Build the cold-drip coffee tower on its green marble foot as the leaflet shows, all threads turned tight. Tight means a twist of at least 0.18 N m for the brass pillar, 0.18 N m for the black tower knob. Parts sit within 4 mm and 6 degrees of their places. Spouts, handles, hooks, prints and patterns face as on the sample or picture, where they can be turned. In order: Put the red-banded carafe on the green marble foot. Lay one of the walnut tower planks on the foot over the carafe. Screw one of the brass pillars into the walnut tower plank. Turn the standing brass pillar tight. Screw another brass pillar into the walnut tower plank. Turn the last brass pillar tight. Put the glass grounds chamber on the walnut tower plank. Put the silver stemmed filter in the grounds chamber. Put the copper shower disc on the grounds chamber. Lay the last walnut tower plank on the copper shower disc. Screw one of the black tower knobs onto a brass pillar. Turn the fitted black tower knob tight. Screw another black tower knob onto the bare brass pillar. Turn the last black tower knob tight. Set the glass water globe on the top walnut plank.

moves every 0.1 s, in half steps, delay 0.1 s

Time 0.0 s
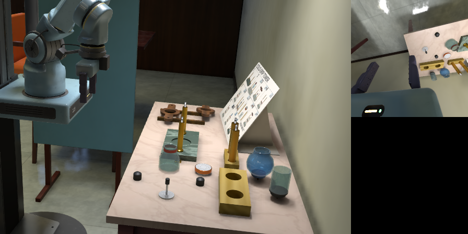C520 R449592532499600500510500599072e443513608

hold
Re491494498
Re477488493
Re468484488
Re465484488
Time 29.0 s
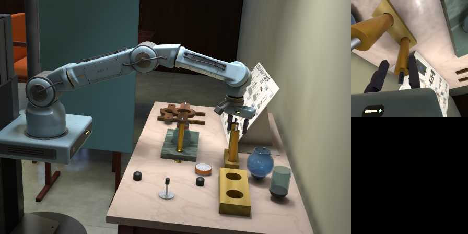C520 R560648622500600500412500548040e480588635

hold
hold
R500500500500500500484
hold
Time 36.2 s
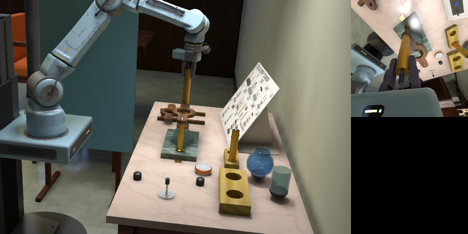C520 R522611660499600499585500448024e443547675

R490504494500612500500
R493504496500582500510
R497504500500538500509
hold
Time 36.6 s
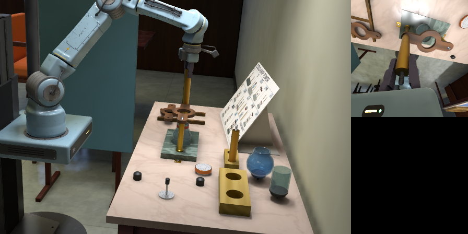C520 R521611659499600500532500405027e443550682

hold
R503500503500472500500
R509500502500426500500
R513500503500392500500
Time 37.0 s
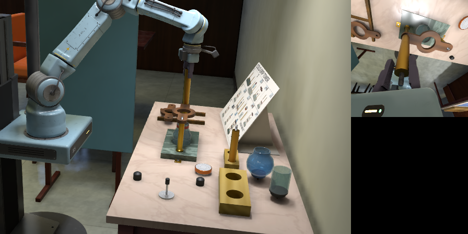C520 R521611659499600499552500415034e443549680

R512500508500380500500
R508500512500380500500
R505498515500380500500
R502500515500382500500
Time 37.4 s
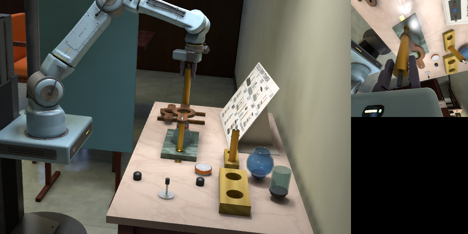C520 R523611661499600499597500478034e444547674

R498500514500384500500
R492500515500384500500
R491500513500386500500
R489500512500388500500
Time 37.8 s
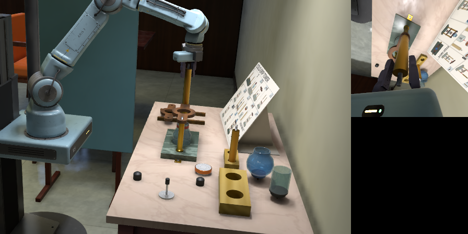C520 R522611665500600499573500569034e442544666

R488500508500386500500
R486500504500390500500
R485500502500390500500
R486500498500392500500e489490482
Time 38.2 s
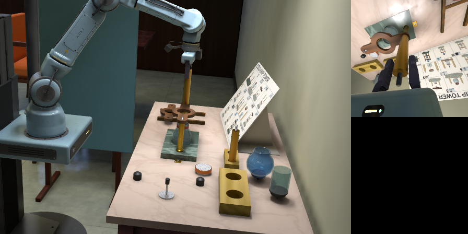C520 R519612666500600500498500600034e440542661

R486500495500392500500
R487500494500392500500
R489500491500394500500
R489500488500394500500
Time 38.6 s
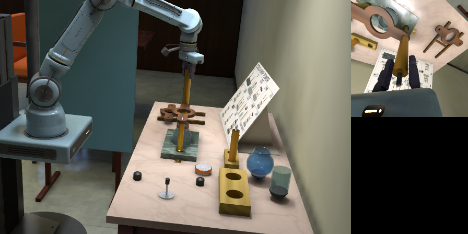C520 R517611665499600500433500574034e439540657

R492500488500396500500
R496500486500396500500
R499500486500398500500
R503500487500398500500
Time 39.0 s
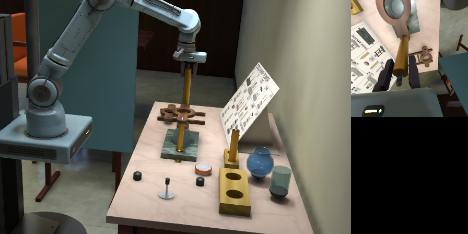C520 R516611662499600500400499497034e438540651

R508502491500404500466
R508502494501440498500
hold
R501500498500498500500
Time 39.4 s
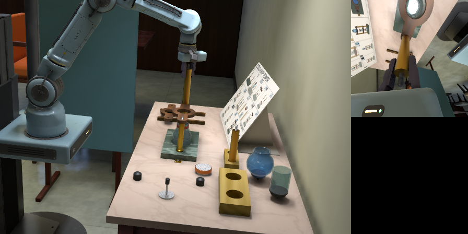C520 R517612660500600500412499453025e439540648

hold
hold
hold
hold
R497500503500542500500
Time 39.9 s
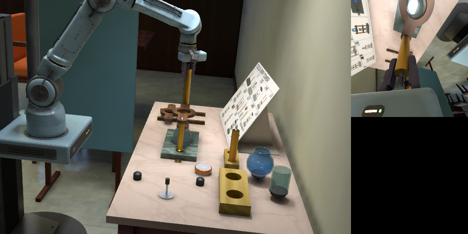C520 R517612661499600500412499453024e439540648

R498500509500586500500
R499500510500604500500
R501500511500604500500
R502500510500604500500
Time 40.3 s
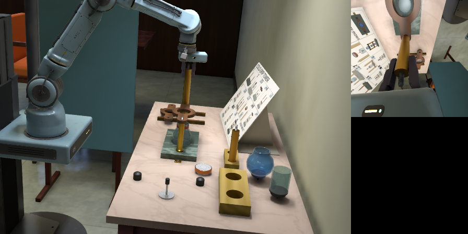C520 R516612662500600500400500510024e438540652

R505500510500604500500
R506500508500604500500
R508500507500606500500e505506531
R510500506500608500500
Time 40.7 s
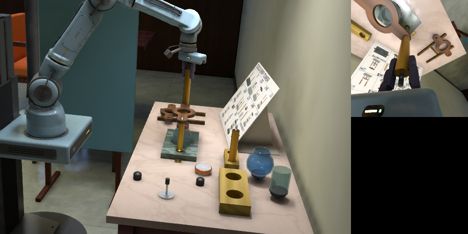C520 R518612664500600500436500577024e439541657

R510500504500610500500
R511500502500608500500
R511500499500610500500
R510500498500612500500
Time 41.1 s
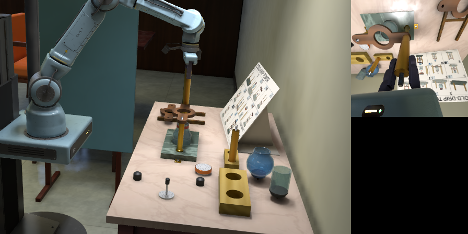C520 R520612665500600499501501600024e440542661

R511500496500612500500
R510500495500614500500
R508500491500614500500
R506500490500616500500
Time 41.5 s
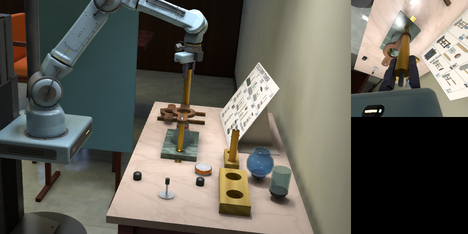C520 R522612663499600499582501557024e443545668

R504502490500616500500e504512532
R501502490500618500500e504512535
R498502490500618500500e502510534
R495502490500620500500e499512534
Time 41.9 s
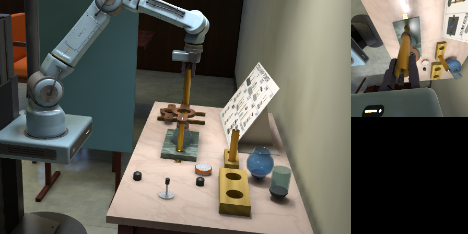C520 R522612661499600499596500472024e443547675

R494502492500618500500e499514534
R492502493500618500500e498514538
R493502496500590500510
R497502500500546500509
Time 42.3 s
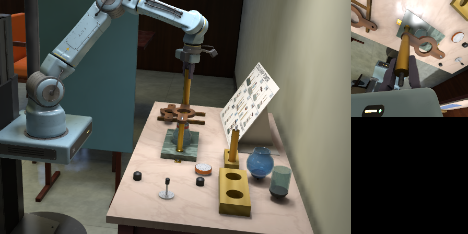C520 R521612659499600500550500413024e443549680

R500502500
hold
R504500501500472500500
R510500501500426500500
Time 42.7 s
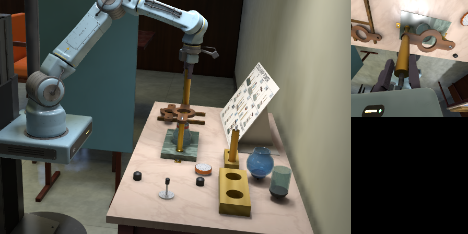C520 R521612659499600499533500406034e443550682

R513500503500394500500
R512498508500382500500
R508498512500380500500
R505500515500382500500
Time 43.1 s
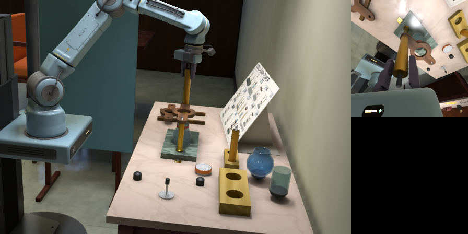C520 R523612660499600499584500446034e444548676

R501500517500384500500
R497500516500382500500
R494498513500382500500
R491500513500386500500
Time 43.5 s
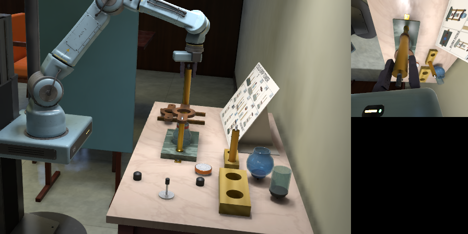C520 R523612663500600500595500532034e443545669

R489500512500384500500
R486500507500386500500
R485500505500388500500
R485500502500390500500
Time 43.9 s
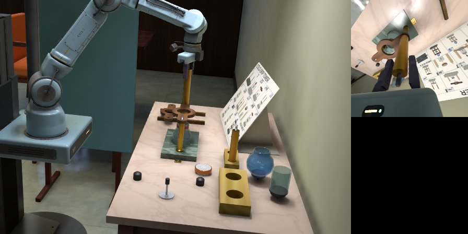C520 R521612665500600500538501593034e442543663

R484500500500390500500
R486500495500394500500
R487498494500392500500
R489500491500392500500e492494482
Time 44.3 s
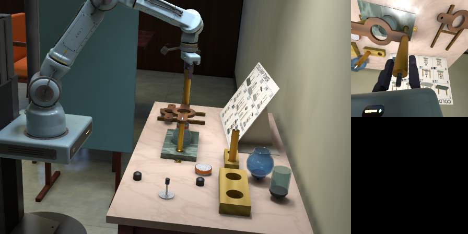C520 R518612666499600500459500591034e439541658

R491500489500396500500
R492500488500398500500
R495500485500398500500
R499500486500396500500
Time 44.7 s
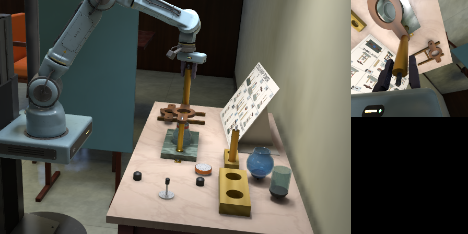C520 R516612663499600500406499535034e438540653

R505500488501396498500
R509502489501404498466
R507502492500440500500
hold
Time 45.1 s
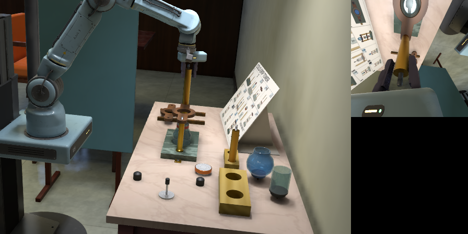C520 R516612661500600500408500461034e439540648

hold
hold
R500498500500500500500
hold
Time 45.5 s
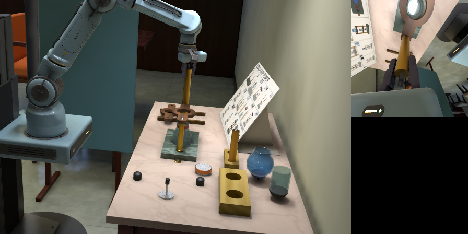C520 R517612660500600500412499453025e439540648

hold
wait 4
R496498505500542500500
R495498509500586500500
R498498511500602500500
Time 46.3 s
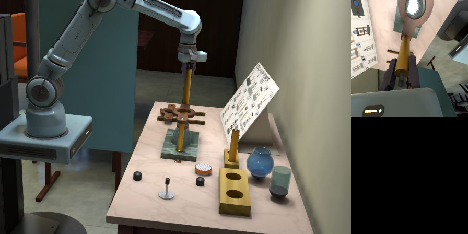C520 R517612661500600500407499463024e439540648

R499498513500602500500
R502498513500604500500
R504498511500604500500
R506498511500604500500
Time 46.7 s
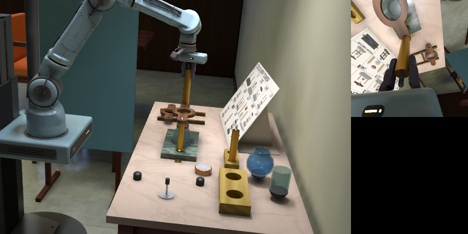C520 R517612663500600499412500547024e439540654

R508498509500606500500
R510498506500608500500
R512498505500608500500e508508531
R511498502500608500500
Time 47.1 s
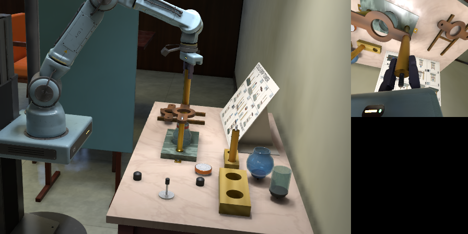C520 R518612665500600499462500592024e440541658

R513498501500610500500
R513498498500612500500
R512498495500614500500
R511498494500614500500
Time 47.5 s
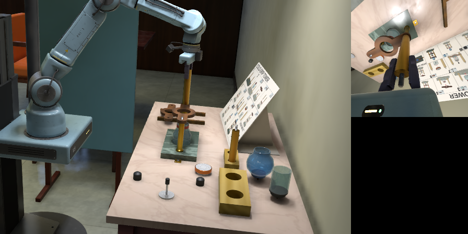C520 R521612664499600499551501586024e442543665

R508498491500614500500
R506498490500616500500
R503498487500618500500
R501498487500618500500e504512532
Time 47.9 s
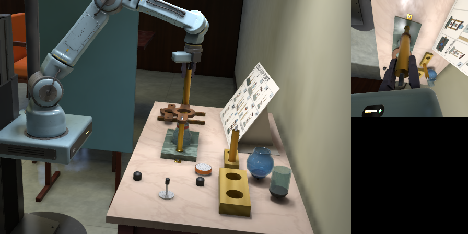C520 R522612663499600499596501527024e443545669

R498498487500618500500e502512537
R495498488500620500500
R494500489500620500500
R491500492500618500500
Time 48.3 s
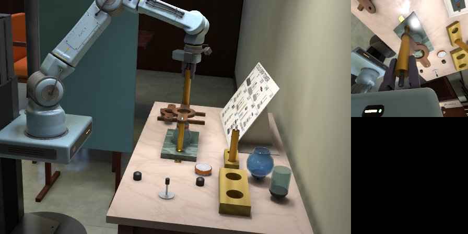C520 R522612660499600500582500442024e443547676

R491500495500592500510
R496498499500546500509
hold
hold
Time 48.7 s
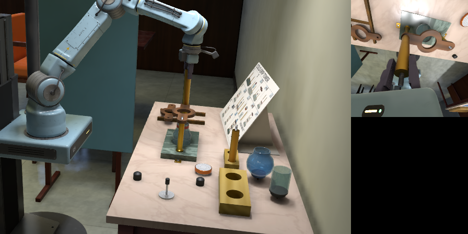C520 R521612659500600500531500405034e443549682

R503500500500472500500
R510500501500426500500
R513500503500392500500
R512500508500380500500
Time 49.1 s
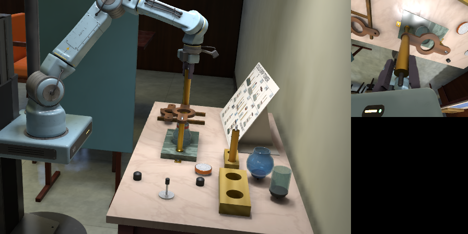C520 R522612659500600500562500422034e444548677

R508500512500384500500
R505498515500382500500
R501498517500382500500
R498500517500382500500
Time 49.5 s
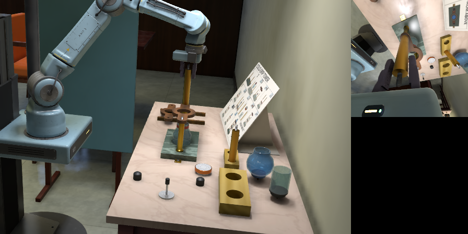C520 R523612662500600500600500500034e444546670

R495500514500384500500
R489500512500384500500
R486500509500388500500
R488500508500388500500
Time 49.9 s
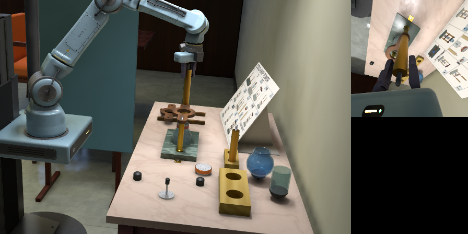C520 R522612665499600500572500569034e443544666

R488500505500388500500
R485498502500390500500
R484500500500392500500
R486500495500390500500e486492482
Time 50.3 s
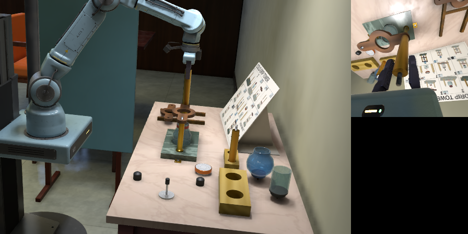C520 R519612666499600500498500600034e441542660

R485500492500394500500
R488500492500394500500
R492500488501396498500
R493498486501396498500
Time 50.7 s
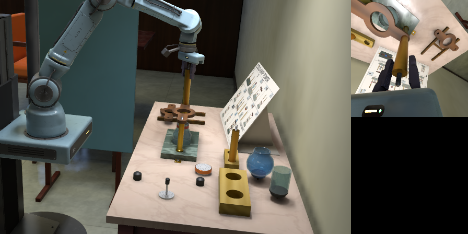C520 R516612664499600500420500560034e438540654

R495498488500398500500
R499500486500398500500
R505502486500398500500
R508502488500404500466
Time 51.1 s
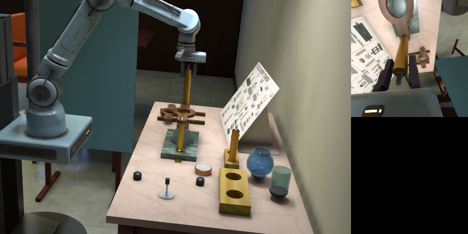C520 R515612662499600500400499497034e438540650

R507502495500440500500
hold
hold
hold
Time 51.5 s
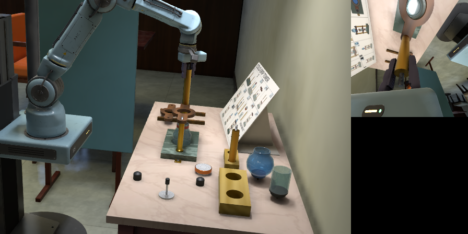C520 R517612660499600500412499453025e439540647

R500498500500500500500
hold
hold
R496500505500544500500
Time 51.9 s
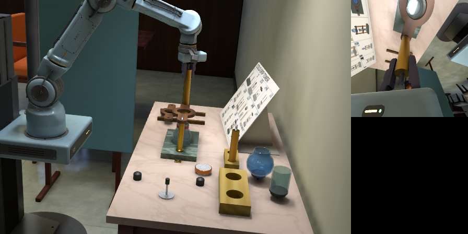C520 R517612660499600500412499453024e439540647

R496500510500588500500
R498500511500604500500
R501500511500602500500
R502500513500604500500
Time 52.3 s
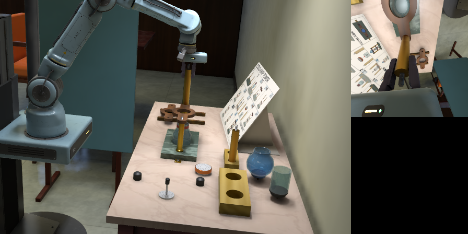C520 R516612662499600500402499521024e439540652

R504500511500604500500
R506500511500606500500
R509500508500604500500
R510500506500606500500
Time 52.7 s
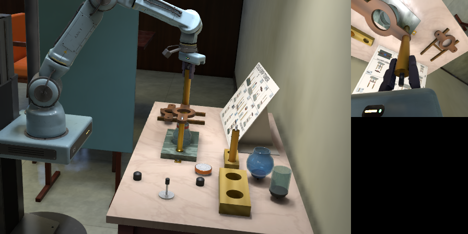C520 R517612664499600500438500579024e439540655

R512500505500606500500e508506531
R511500502500608500500e508508531
R513500501500610500500e508510528
R513500498500612500500
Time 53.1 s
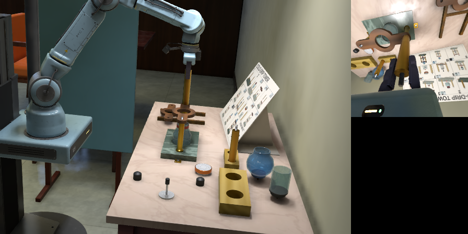C520 R520612665500600500514500599024e440542661

R512500495500612500500
R509500492500614500500
R508500491500614500500
R506500490500618500500
